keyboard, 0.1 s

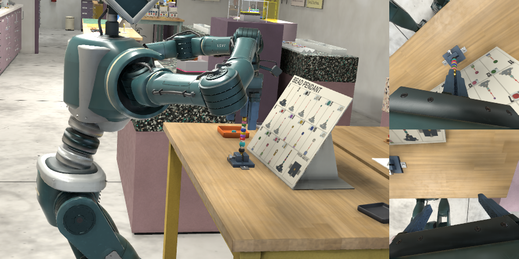R 142 329 1519, 0 100 -1, 40 -1 -92, 110. L 180 366 1808, 0 100 0, 61 0 79, 4. Base. Camera 1383, 1 23 97, 100 -6 0

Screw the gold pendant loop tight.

L> e1 x4
